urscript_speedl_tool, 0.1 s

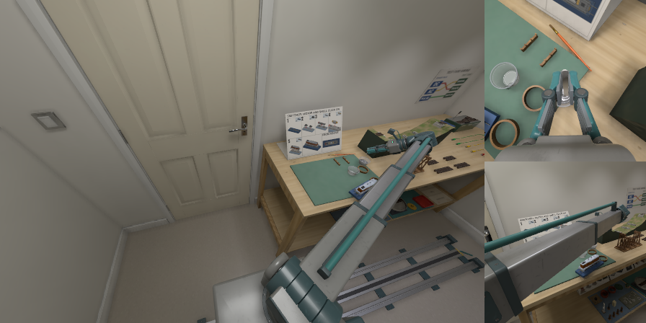R 787 643 758, -60 67 43, 58 0 81, 8. Base. Camera 756, 0 70 72, 100 0 0

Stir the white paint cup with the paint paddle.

speedl(in_tool([0.001, -0.086, 0.002, 0.00, 0.00, 0.00]), a=5)
rq_move(255)
set_base([0.000, 0.000, 0.00])
